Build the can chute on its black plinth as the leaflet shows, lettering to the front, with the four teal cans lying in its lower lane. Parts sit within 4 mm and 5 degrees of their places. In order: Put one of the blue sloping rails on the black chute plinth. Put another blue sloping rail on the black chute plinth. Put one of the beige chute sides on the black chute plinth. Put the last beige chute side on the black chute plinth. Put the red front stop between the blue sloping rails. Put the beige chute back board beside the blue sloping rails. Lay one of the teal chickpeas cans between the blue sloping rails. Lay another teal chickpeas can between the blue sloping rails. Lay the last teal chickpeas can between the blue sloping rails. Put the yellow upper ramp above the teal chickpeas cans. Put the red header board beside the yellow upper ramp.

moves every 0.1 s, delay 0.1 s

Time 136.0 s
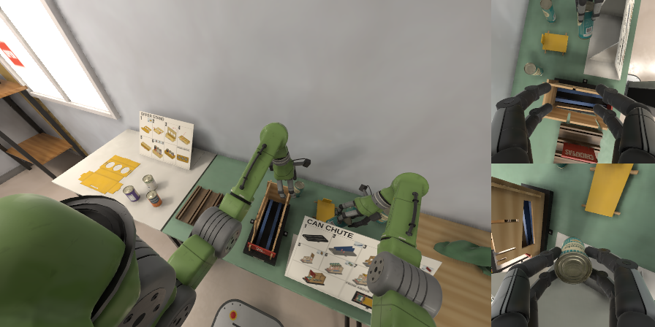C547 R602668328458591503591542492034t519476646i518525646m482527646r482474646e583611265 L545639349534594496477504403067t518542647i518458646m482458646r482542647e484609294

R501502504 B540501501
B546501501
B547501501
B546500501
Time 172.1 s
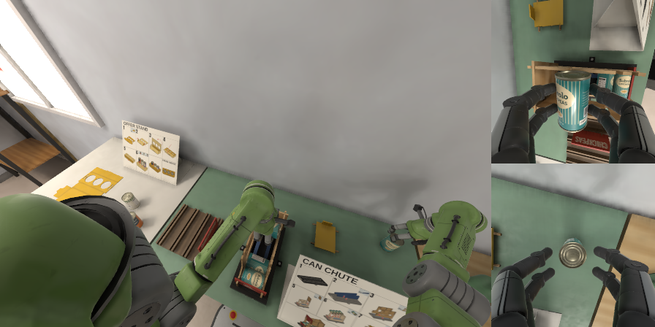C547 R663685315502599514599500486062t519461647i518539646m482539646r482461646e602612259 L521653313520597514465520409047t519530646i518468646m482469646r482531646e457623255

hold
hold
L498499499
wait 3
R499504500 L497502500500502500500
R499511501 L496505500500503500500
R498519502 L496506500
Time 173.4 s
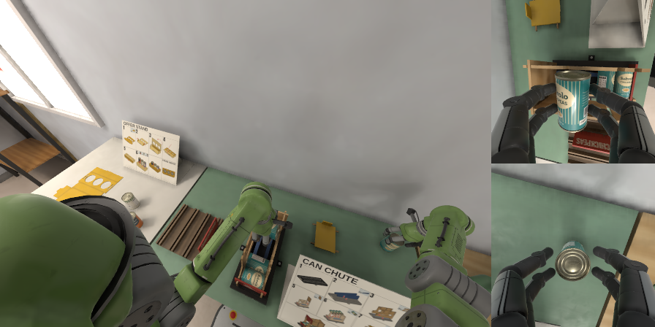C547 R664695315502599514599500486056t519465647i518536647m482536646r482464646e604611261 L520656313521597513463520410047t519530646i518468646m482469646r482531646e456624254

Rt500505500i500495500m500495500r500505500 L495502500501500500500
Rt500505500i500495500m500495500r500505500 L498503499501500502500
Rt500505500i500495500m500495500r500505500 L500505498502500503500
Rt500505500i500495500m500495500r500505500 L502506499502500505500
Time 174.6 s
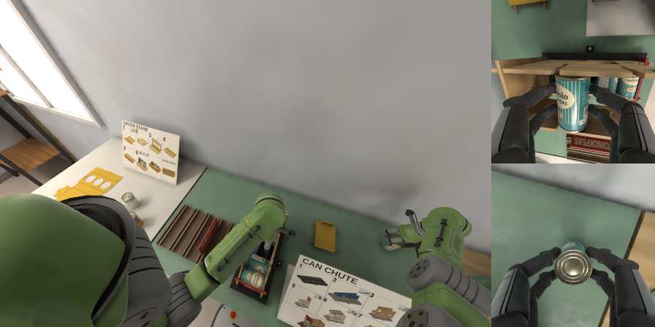C547 R663696315502599514599500486035t519475646i518526646m482527646r482473646e604611261 L521671313505599511460512409047t519530646i518468646m482469646r482531646e461627258

Rr500520494 L500535501492500503500
Rt499514496i500480494m500479494 L500530500494500502500
Rm500479493r500521493 L499524499497500501500
Rt500515495i500479493m500478493 L499519499
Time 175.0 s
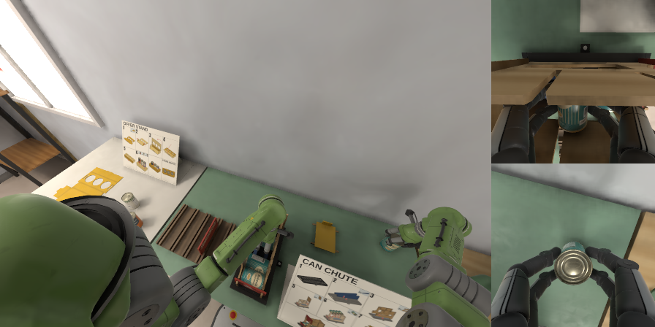C547 R663696315502599514599500486035t519475646i518526646m482527646r482473646e604611260 L521686313500600500459500409047t519530646i518468646m482469646r482531646e464630261

Rt500515495r500522493 L499515499
Ri500478493m500477493 L498512499
Rm500477492r500523492 L499508499
Rt499516494i500477492
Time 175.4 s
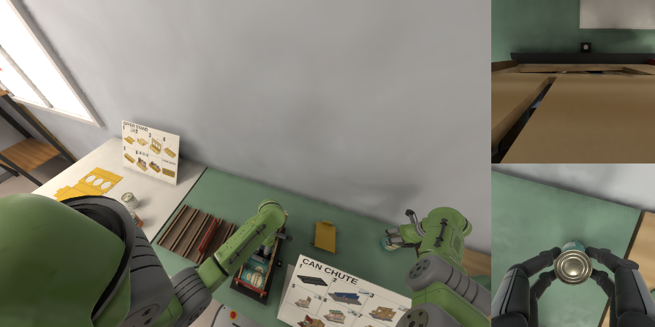C547 R663696315502599514599500486035t519475646i518526646m482527646r482474646e604611261 L521692313500600500459500409047t519530646i518468646m482469646r482531646e464631261

Rm500476492r500524492
L499501500
Rt500517494i500476491m500475491r500525491
Ri500475491m500474491
Rr500526491
Rt499518494
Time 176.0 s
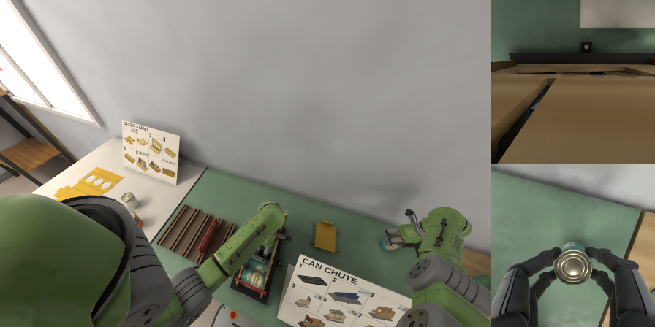C547 R663696316502599514599500486034t519475646i518526646m482527646r482474646e604611261 L521692313500600500459500409047t519530646i518468646m482469646r482531646e464631261

hold
hold
R499498500 L499499500
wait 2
R498498499
hold
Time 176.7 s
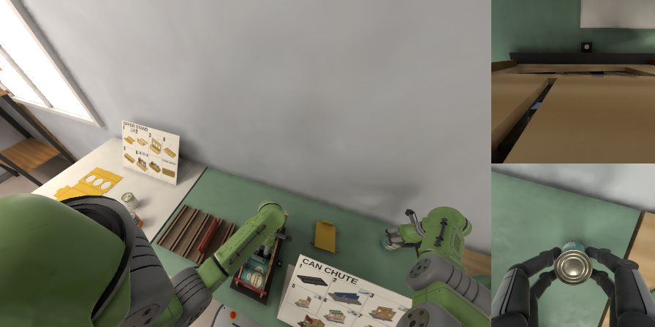C547 R663696316502599514599500486034t519475646i518526646m482527646r482474646e604611261 L521692313500600500459500409047t519530646i518468646m482469646r482531646e464631261

hold
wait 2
R497491500500500501500 L499500499t500488497i500519495m500519495r500481495
R493483500500499502500 L499501499t500496499i500506499m500506499r500494499
R481476503500499506500 L498501499t500501500i500499500m500499500r500501500
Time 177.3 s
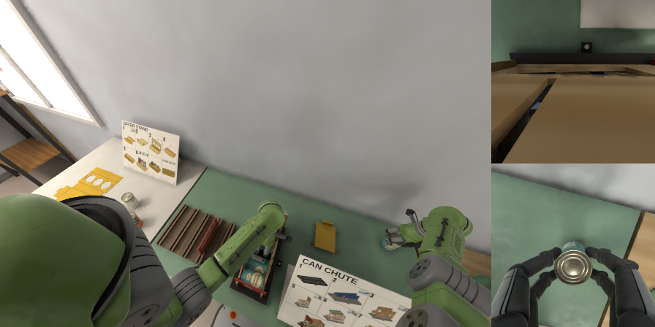C547 R663693316501599514599501487034t519475646i518526646m482527646r482474646e603611260 L521692313500600500459500409047t519531646i518468646m482468646r482532646e464631261

R468473504501499511500 L498500499t500501500i500499500m500499500r500501500
R458473507501499515500 L498493499t500502500i500498500m500498500r500501500
R453476508501498517500 L499483499t500501500i500499500m500499500
R450478509501498519500 L499468499503500499500t500503500i500497500m500497500r500503500
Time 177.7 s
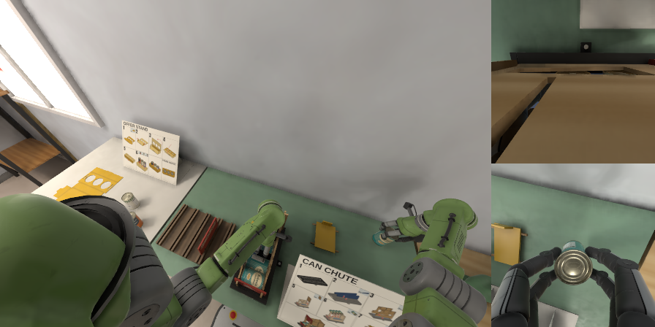C547 R647683319483597515597519489034t519476646i518526646m482527646r482474646e599611260 L521689313501600500459500409052t519533646i518466646m482466646r482533646e464630261

R449478509501498519500 L498456498506499498500t500503500i500498500
R449479508501498519500 L498448497509499496500t500503500i500498500r500503500
R449479508501498519500 L497446497510499496500t500503500i500498500m500498500r500503500
R449479508501498520500e495492504 L497450498510499496500t500506500i500494500m500494500r500506500
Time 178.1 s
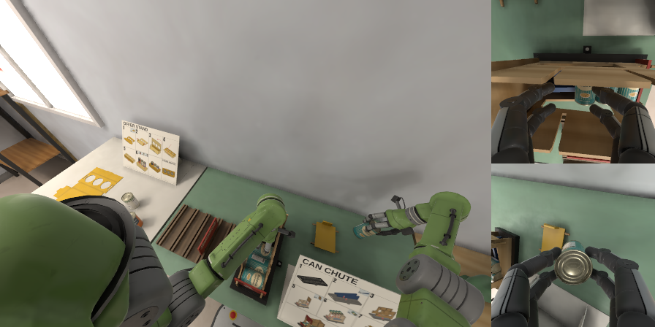C547 R626674323458589517590543492034t519476646i518526646m482527646r482474646e596608261 L521669313506599512461513409057t519536646i518463646m482464646r482536646e460625257

R449479509501499520500e499497504 L500457499508499497500e497492498
R449480509501499519500 L509469503503498495500
R451481509502498518500 L521480507498497492500
R456483508502498517500e492500503 L533489512494495489500r500501500
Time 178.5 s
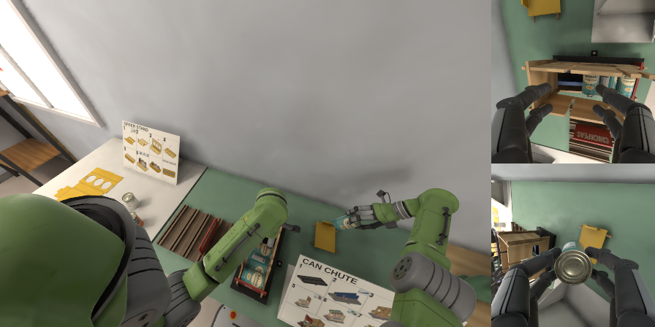C547 R606667327437576518576565495034t519476646i518526646m482527646r482474646e592607262 L526656314513598517465521409067t519541646i518458646m482459646r482541646e461623258

R462485507501498515500e494503504 L543494515492494486500
R473489504500499511500 L547498516491493484500
R483492502500500508500 L548499516491493483500
R491496500 L548500516492493483500
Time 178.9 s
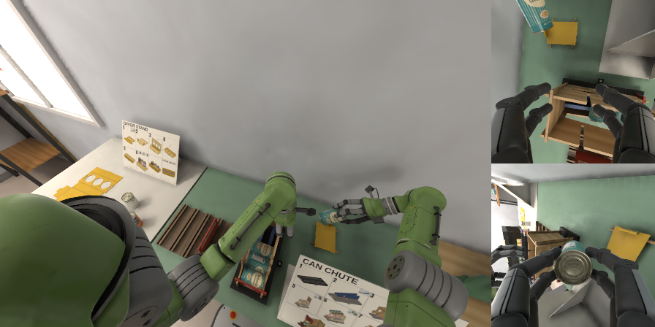C547 R594661330426565517565576497034t519476646i518526646m482527646r482474646e589607262 L545654320531595507477514404067t519541646i518458646m482459646r482541646e471622267

L547500516492493482500
R498498499 L547501516492494482500
L546502516492494483500
L542502514493494484500
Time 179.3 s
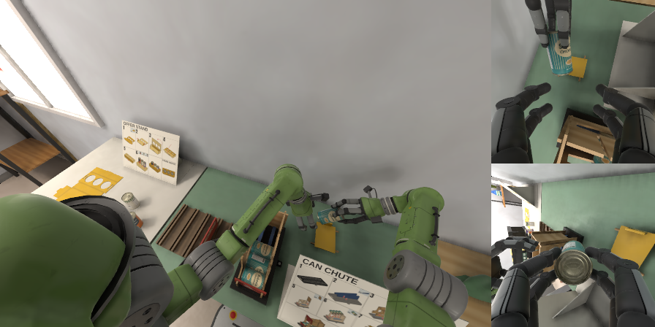C547 R593661330425564517564577497034t519476646i518526646m482527646r482474646e589607262 L566655326551586499488506401067t519542646i518458646m482458646r482541646e480622276

L536501512495494486500
L524501508497495490500
L514500505498497493500
L506500502
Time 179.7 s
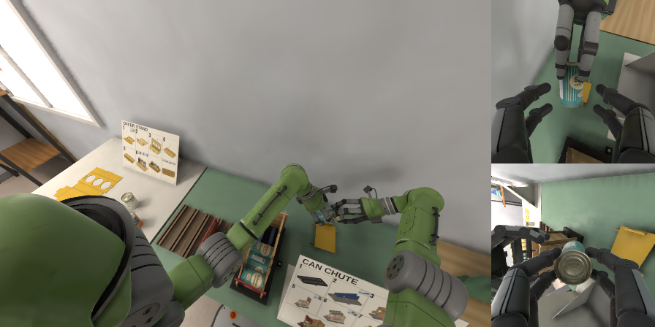C547 R593661330425564517564577497034t519476646i518526646m482527646r482474646e589607262 L578655330563578497495500400067t519542646i518458646m482458646r482541646e483622279

hold
hold
hold
hold
hold
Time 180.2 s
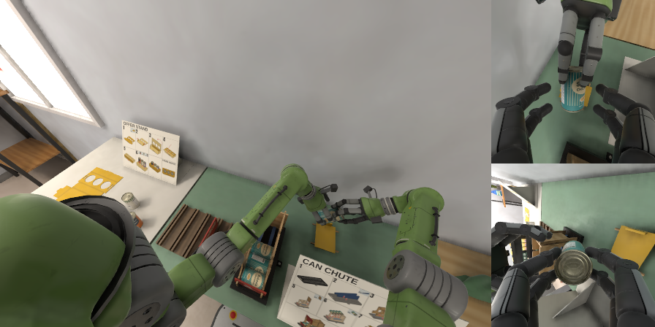C547 R593661330425564517564577497034t519476646i518526646m482527646r482474646e589607262 L579655330564577497495500400067t519542646i518458646m482458646r482541646e484622280

R498499499
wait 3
L503503499500501499500t500499500i500501500m500501500r500499500
L507508499
Rt499517494i501474490m501473490r501526490 L512514499
L514517499501500500500t500497500i500503500m500503500r500497500
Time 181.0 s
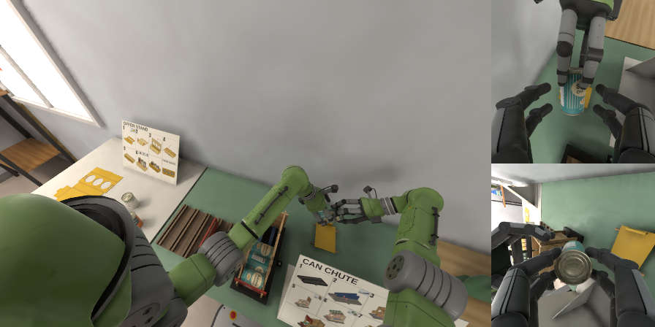C547 R593661330425564517564577497034t519476646i518526646m482527646r482474646e589607262 L581657330565576497494500400066t519541646i518459646m482459646r482541646e485623280

Ri501474490m501474490r501526490 L512514498t500495500i500505500m500505500r500495500
Ri501475490m501474490r501526490 L507509498i500505500m500505500r500495500
Ri501475491m501474490r501526490 L502504499t500495500i500505500m500505500r500495500
L500500499500500499500t500495500i500505500m500505500r500495500
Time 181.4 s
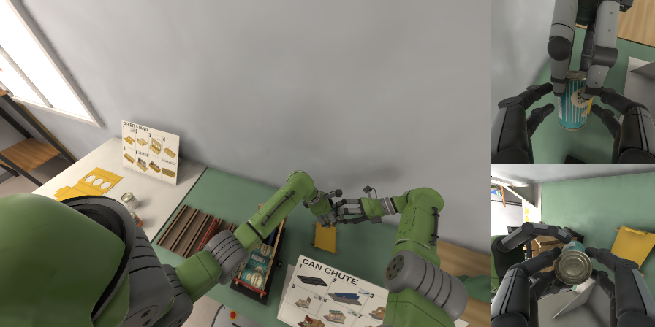C547 R593661330425564517564577497034t519476646i518526646m482527646r482474646e589607262 L586663330564577497494501400058t519536646i518463646m482463646r482537646e487624281

Lt500495500i500505500m500505500r500495500
Lt500495500i500505500m500505500r500495500
Lt500501500i500505500m500500501r500499500
Lt500496499i500506499m500506499r500494499
Lt500489497i500516496m500517496r500483496
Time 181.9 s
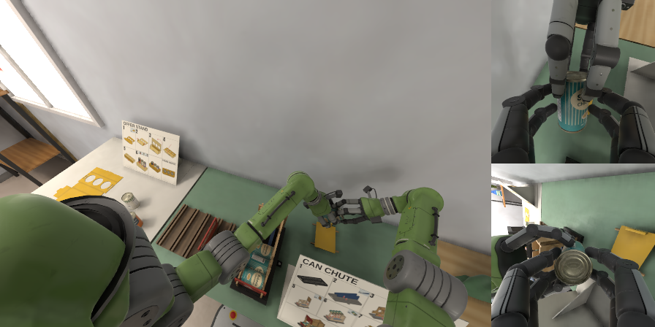C547 R593661330425564517564577497034t519475646i518526646m482527646r482474646e589607262 L586663330565576497494501400048t519532646i518468646m482468647r482532646e487624281

Lt500481495i500525493m500527492r500474492
Rt500513496i501481494m501480494r501520493 Lt500481495i500527492m500527492r500472492
Rt500504499i500493499m500493499r500507499 Lr500473492
Rt500499500i500501500m500501500r500499500 Li500526492
R499499499t500499500i500501500m500501500r500499500 Lr500474492
Rt500498500i500501500m500501500r500498500
Rt500498500i500501500m500502500r500498500
Rt500494500i500505500m500505500r500495500
Rt500488500i500512500m500512500r500488500
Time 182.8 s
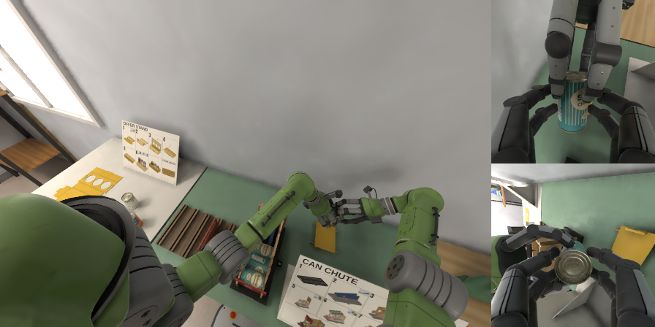C547 R593661330425563517564577497042t519471646i518529646m482531647r482470647e589607262 L586663330565576497494501400046t519531646i518469646m482469646r482531646e487624281

Rm500510500r500490500
Ri500507500m500505500r500494500
Ri500502500r500498500
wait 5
R500498498
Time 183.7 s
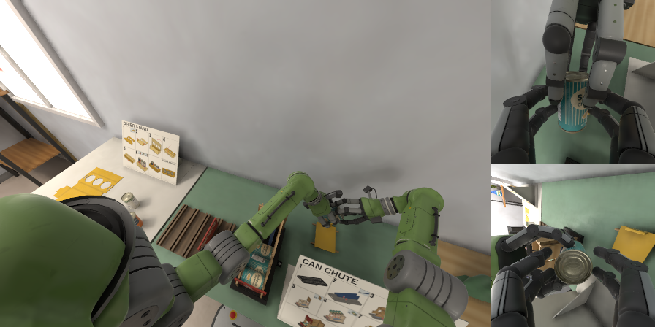C547 R593661330425563517564577497062t519461646i518539647m482539647r482461647e589607262 L586663330565576497494501400046t519531646i518469646m482469646r482531646e487624281

R505493498
R511488498t500503500i500497500m500497500r500503500
R516483499501499499500t500508500i500492500m500492500r500508500
R518483499501498499500t500512500i500488500m500488500r500512500 L497498499
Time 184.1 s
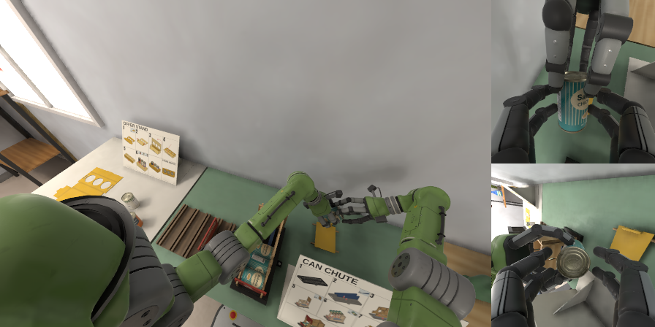C547 R597657329425564517564577497057t519463646i518537647m482537647r482463647e592603263 L586663330565576497494501400046t519531646i518469646m482469646r482531646e488624281

R514491501502494496500t500512500i500488500m500488500r500512500 L491495498501501502500
R506502502503490493500t500512500i500488500m500488500r500512500 L483491496503502504500
R500508504504487490500t500505500i500495500m500495500r500505500 L469485493505504507500
R498510505505485489500t500505499i500492498m500491498r500509498 L457479490506505510500
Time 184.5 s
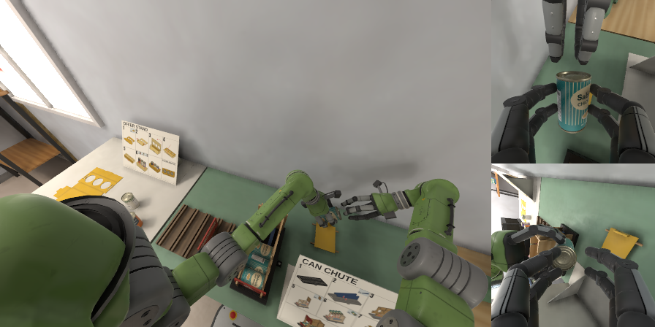C547 R602657330428569511570571509030t519477647i518524647m482524647r482477647e594600267 L579660329560580498491504400046t519531646i518469646m482469646r482531646e484623278

R497512505505485488500t500502500i500498500m500498500r500502500 L451475488507506512500
R497512504505485488500t500504500i500496500m500495500r500505500 L449475487507506513500
R498513504506485488500t499500500i500500501m500499500r500500501 L448477488507506514500
R498513505506485489500t500507498i500489497m500488497r500512497 L448479489507506514500
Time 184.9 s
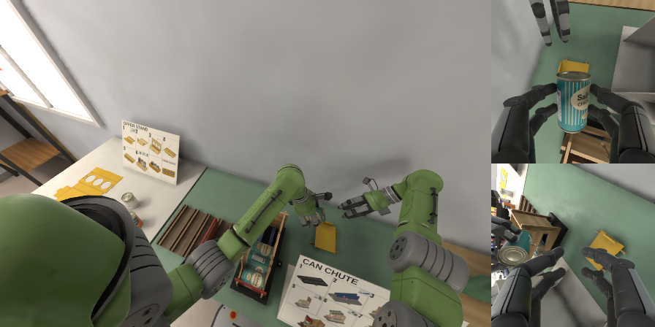C547 R602663332439579501576558530024t519480646i518520646m482519646r482481647e592603271 L559651324546589503482513402046t519531646i518469646m482469646r482531646e477621272

R498514505505485489500t500501500i500499500m500499500r500501500 L447484491507507514500
R498513505505485489500t500504499i500494498m500495498r500506498 L445489493507507514500
R498513505505485488500t500508498i500489496m500489496r500511496 L446495495507506514500
R497513505506485488500t500499501i500502501m500503501r500497501 L450501496506505513500
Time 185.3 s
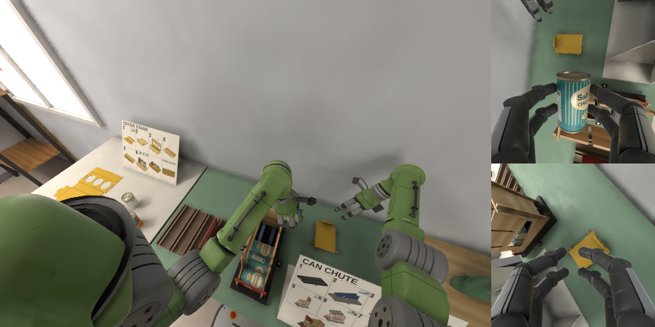C547 R602669335453588495575543550012t519485645i518513644m482513644r482488645e588607274 L537646322530595510471519406046t519531646i518469646m482469646r482531646e468618265

R497513504506485489500 L461508496504504510500
R497513504505485489500 L474514497503503507500
R499513505505485489500 L487514498
R499514504505485489500 L495511499
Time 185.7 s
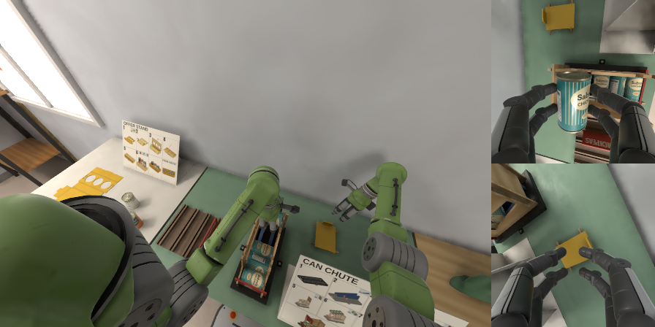C547 R602675337468595493567528569019t519482647i518517646m482517646r482483646e583613275 L525651322521597514465521409046t519531646i518469646m482469646r482531646e463620261

R498514504505485489500 L499505500
R497514504506485489500
R498513504506485489500 L499499499
R498514503505485489500 L499499498
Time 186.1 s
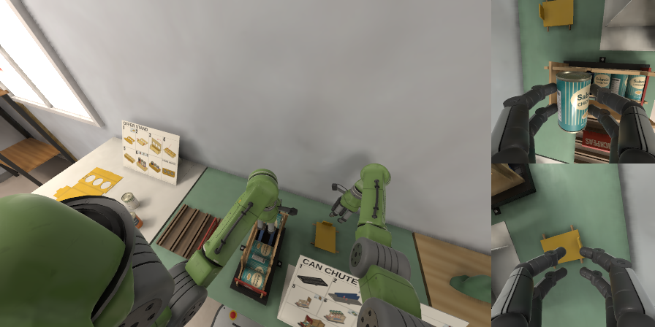C547 R602682339485599495554513583019t519482647i518518646m482518646r482482646e577619273 L525653322521597514465521409046t519531646i518469646m482469646r482531646e463620260

R498514504505486489500
R498517503505487490500
R498519502504491493500
R499521500502495496500
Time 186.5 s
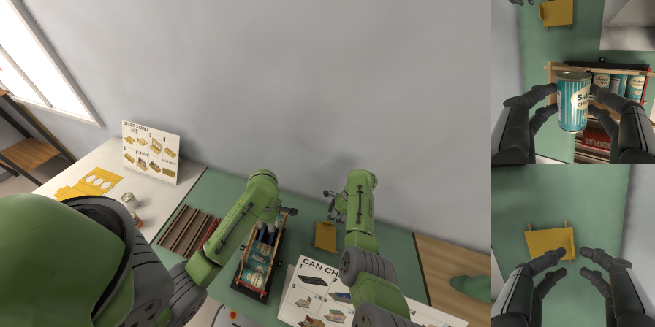C547 R602689341498600499539501592019t519482647i518518646m482518646r482482646e573624270 L525653322521597514465521409046t519531646i518469646m482469646r482531646e463621260

R500518499501498498500
R500513499
R499506499
hold
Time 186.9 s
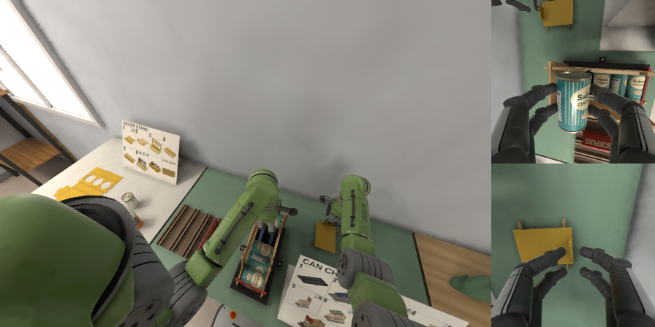C547 R602695341500600500537500593019t519482647i518518646m482518646r482482646e572625270 L525653322521597514465521409046t519531646i518469646m482469646r482531646e463620260

hold
hold
hold
L500499499
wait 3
R497505498500499500500 L500501499500501500500
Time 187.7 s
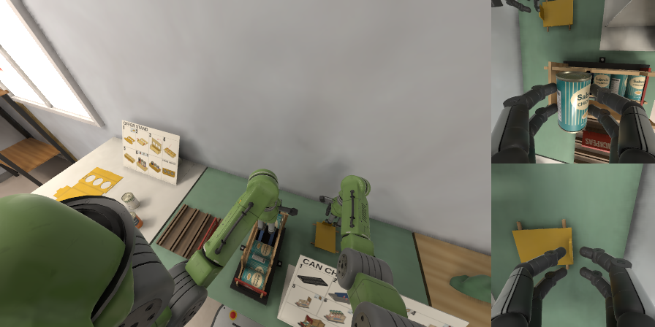C547 R602695341500600500537500593019t519482647i518518646m482518646r482482646e572625270 L525653322521597514465521409046t519531646i518469646m482469646r482531646e463621260

R496512498500498500500 L500504499
R496520497500498500500 L500505500
R497523498t500503500i500498500m500498500r500503500 L499505500
R498520498t500505500i500496500m500496500r500505500 L497504500
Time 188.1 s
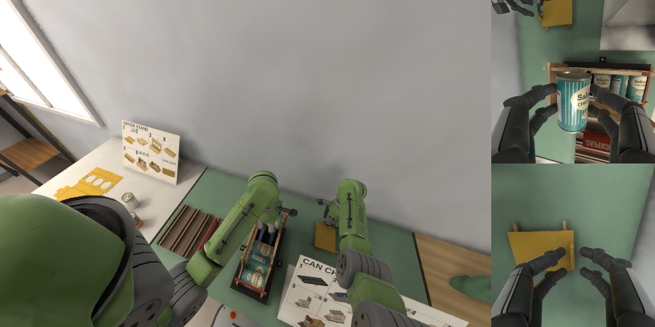C547 R601703341500600500535500594019t519483647i518518646m482518646r482483647e572625271 L525655322521597514464521409046t519531646i518469646m482469646r482531646e463621260

R499513499t500505500 L495503500
R500505499t500505500i500496500m500496500r500505500 L495502500
Rt500505500i500496500m500496500r500505500 L496502500
Rt500505500i500496500m500496500r500505500 L499503499501500501500
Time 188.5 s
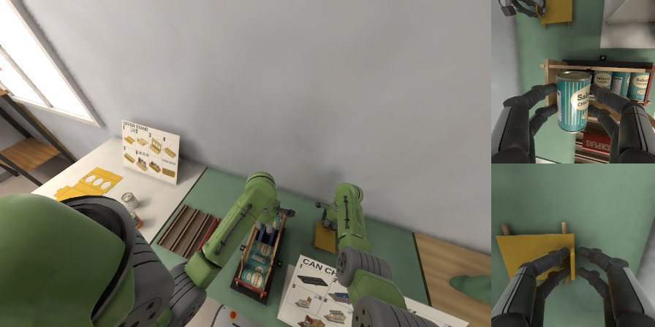C547 R601706341500600500535500594008t519489647i518513646m482513646r482488647e572625271 L524656322521597514464520409046t519531646i518469646m482469646r482531646e462622260

Rt500505500i500496500m500496500r500505500 L501504498502500503500
Rt500505500i500496500m500496500r500505500 L503506498502500505500
Rt500501500i500499500m500499500r500501500 L503507498503500507500
Rt500507496i500489495m500490495r500510495 L504509497503500507500
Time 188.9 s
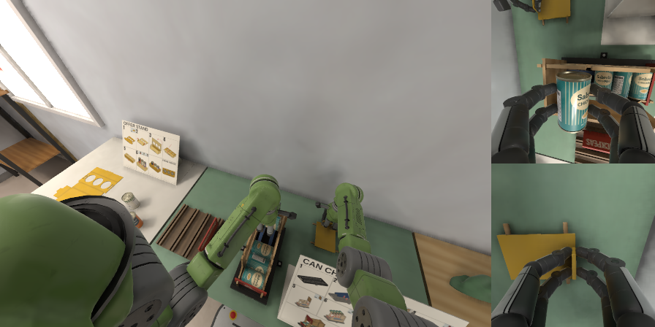C547 R601706341500600500535500594003t519492648i518511647m482511647r482492647e572625271 L525659322514598516463521410046t519531646i518469646m482469646r482531646e464623260

Rt500514492i500480489m500480489r500519489 L504511497503500506500
Rt500518490i500474486m500474486r500525485 L502515498500500504500
Rm500476487 L501517499498500502500
L500523499496500502500
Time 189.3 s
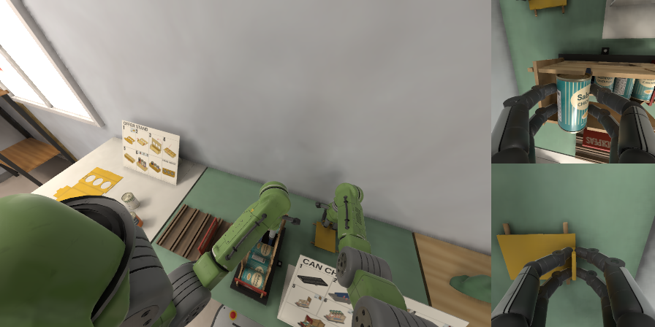C547 R601706341500600500535500594000t519494646i518510646m482509646r482493646e572625271 L526665322508598517461519410046t519531646i518469646m482469646r482531646e465624261

Ri500476487r500523487 L500529500496500502500
L500532500495500502500
L500531500496500501500
L500525499
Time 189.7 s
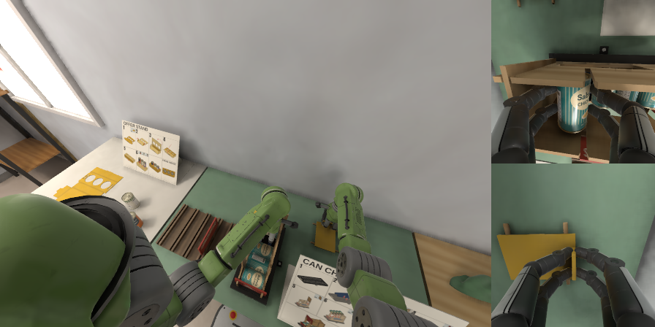C547 R601706341500600500535500594000t519494646i518510646m482509646r482493646e572625271 L526678322505599510461511409046t519531646i518469646m482469646r482531646e467627263

L499520498499500500500
L500515499
L499513499
L500510499
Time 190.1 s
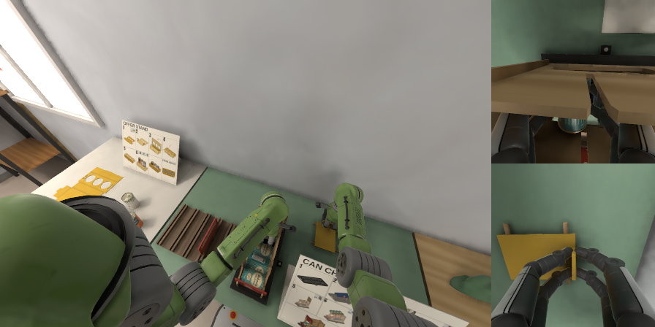C547 R601706341500600500535500594000t519494646i518510646m482509646r482493646e572625271 L526686322504599509461510409046t519531646i518469646m482469646r482531646e467629263

L499507499
L500503499
hold
hold
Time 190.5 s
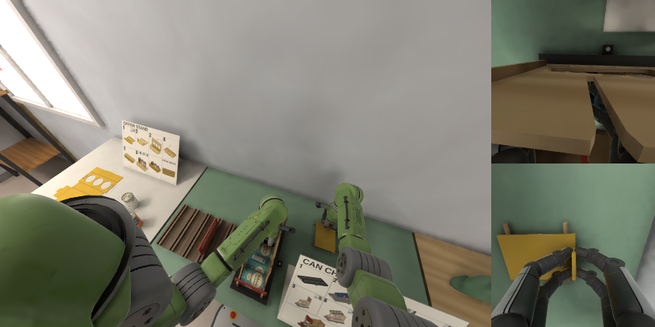C547 R601706341500600500535500594000t519494646i518510646m482509646r482493646e572625271 L526688322504599509461510409046t519531646i518469646m482469646r482531646e467630263

Le500508500
hold
hold
hold
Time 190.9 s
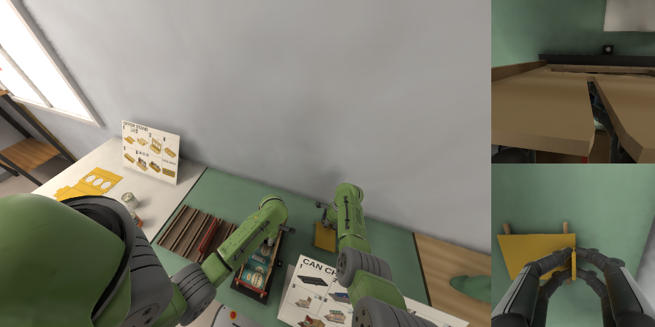C547 R601706341500600500535500594000t519494646i518510646m482509646r482493646e572625271 L526688322505599509461510409046t519531646i518469646m482469646r482531646e467631263

hold
hold
R500499499
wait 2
Le500505500
hold
R499495499500499500500 Lt500491498i500514497m500514497r500487497
R498487498500497500500 Lt500501500i500501500m500501500r500499500
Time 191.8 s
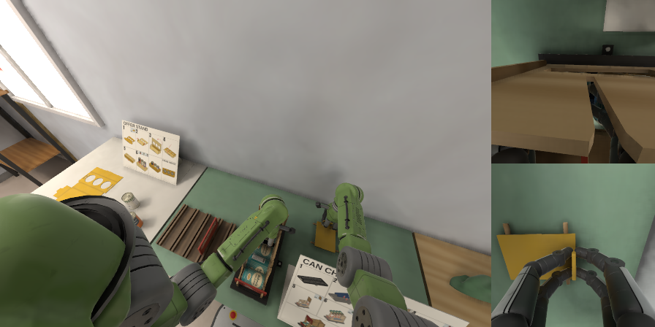C547 R601706341500600500535500594000t519494646i518510646m482509646r482493646e572625271 L526688322505599509461510409046t519531646i518469646m482469646r482531646e467631263

R495480498500493501500 Li500499500m500499500r500501500
R491477497500487501500 Lt500501500i500498500m500498500r500501500
R488477497500483501500 L499495499i500499500m500499500
R486479496500480501500 L499488499
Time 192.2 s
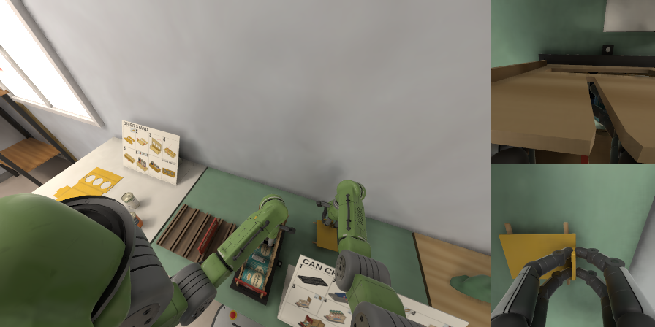C547 R599699340499600500522500598000t519494646i518510646m482509646r482493646e570627268 L526688322505599509461510409050t519533646i518467646m482467646r482533646e467631263

R486480496500480502500 L499475499501500500500t500502500i500498500m500498500r500502500
R486480497500480502500 L498461498503500499500i500498500
R487480497500480502500 L498452498505500499500t500502500i500498500m500498500r500502500
R486480497500480502500 L498447498505500498500
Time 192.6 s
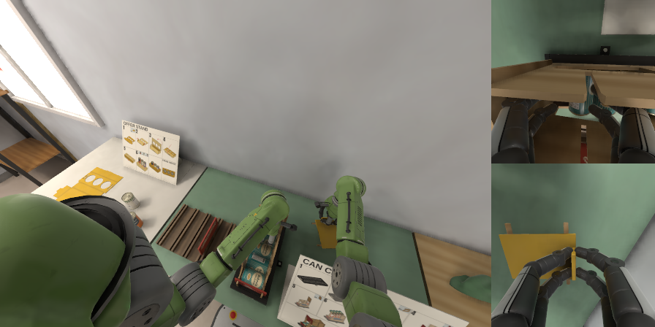C547 R593690339497600500493499600000t519494646i518510646m482509645r482493646e568629266 L526676322506599512461514409053t519534646i518466646m482466646r482534646e466627262

R486480496500480502500 L497451499505500498500t500495500i500506500m500506500r500494500
R486480497500480501500 L496461500504501499500t500489500i500512500m500512500r500488500e502492501
R486481497500480501500 L493474504502505501500t500489500m500512500
R487480498500480501500 L489485510499511502500t500489500i500512500m500512500r500488500
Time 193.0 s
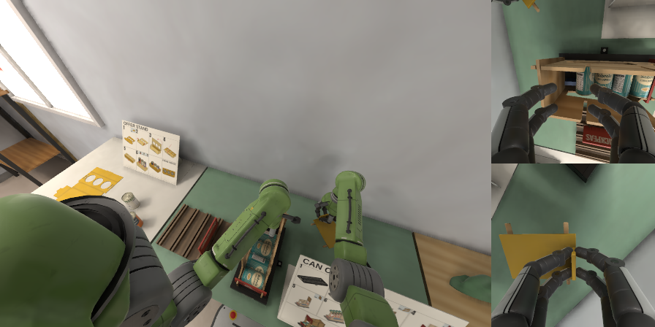C547 R588682338495600500465498594000t519494646i518510646m482509645r482493646e566628265 L525658322509598519460521411040t519528646i518472646m482472647r482528646e466623262

R487481497499480502500 L484493514498515502500t500498500i500504499m500504499r500496499
R487481497499481502500 L481497516498518502500t500492498i500512497m500512497r500488497
R486480497500481501500 L480499517498519503500t500497500i500503500m500503500r500497500
R486480496500480501500 L479500518499519503500t500496499i500506499m500506499r500494499
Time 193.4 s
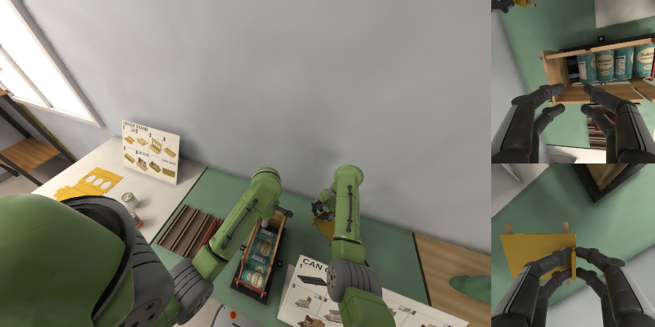C547 R582674337493600499440497580000t519494646i518510646m482509645r482493646e564627265 L518655328510598514440517422021t519520645i518482645m482483645r482517645e466622265

R486481496500480501500 L480501517499519503500t500491497i500513495m500513495r500487495
R486480497500480502500 L480503517499519503500t500500501i500500501m500501500r500500501
R486481497500480502500 L481505517499519503500t500496500i500506499m500506499r500495499
R487480497500480501500 L481506517498519502500t500505503i500491504m500490504r500509504
